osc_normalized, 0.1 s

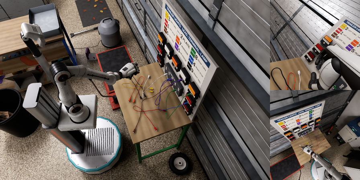R 530 322 205, 46 22 -86, 61 62 49, 20, tips 23 36 155, 24 93 157, 9 62 106, -13 57 94, -30 56 85. Base. Camera 557 -707 1564, -2 53 -85, 100 -5 -5

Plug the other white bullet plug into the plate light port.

[0.029, 0.072, -0.035, 0.063, 0.072, -0.060, 0.82, 0.001, -0.024, 0.015, -0.006, 0.041, 0.019, 0.000, 0.006, 0.019, 0.001, 0.000, 0.019, -0.006, -0.006, 0.020, 0.000, 0.000, 0.000]
